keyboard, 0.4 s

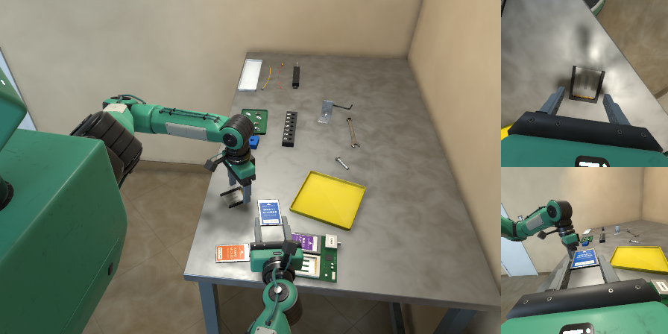R 43 710 608, -7 2 100, 100 3 7, 53. L -38 804 814, 0 100 -1, -49 1 87, 76. Camera 828, -1 66 75, 100 1 0

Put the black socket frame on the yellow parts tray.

R> x10 L> d1 f12 s1
